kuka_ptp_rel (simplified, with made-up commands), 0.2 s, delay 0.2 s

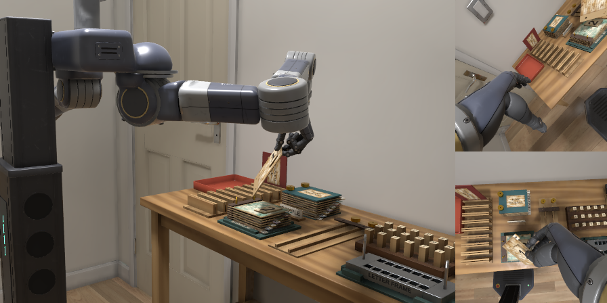R joints 56 92 -76 92 97 -86 72, 480 -190 220, -34 54 -77, 77 -31 -55, 0, tips 15 41 123, 22 55 125, 1 52 124, -9 35 65, -21 40 52. L joints 88 79 -45 131 98 -103 27, 307 275 259, -12 0 -99, -96 24 12, 96, tips 15 12 123, 21 -106 124, 4 -106 125, -13 -107 122, -28 -104 102. Torso joints 568. Base. Camera -396 -1170 443, 57 80 -18, 81 -58 2

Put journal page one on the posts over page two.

R: PTP_REL {A1 1.61, A2 -3.37, A3 0.09, A4 -2.21, A5 4.58, A6 -1.35, A7 6.49}
